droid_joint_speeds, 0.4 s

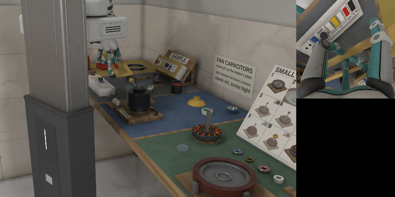R joints -40 42 126 5 -4 59, 411 293 136, 22 17 -96, 90 -41 13, 19, tips 0 -18 132, 89 -29 145, 10 15 132, -10 14 132, -97 -32 142. Torso joints 861. Base. Camera -742 -1060 544, 69 64 -32, 68 -73 2

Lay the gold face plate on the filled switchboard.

[-0.32, 0.17, -0.33, -0.02, 0.66, 0.29, 0.97, 0.000, 0.000, 0.000, 0.000, 0.000, 0.000, 0.000, 0.000, 0.000, 0.000, 0.000, 0.000, 0.000, 0.000, 0.000, 0.000, 0.000, 0.000, 0.000]
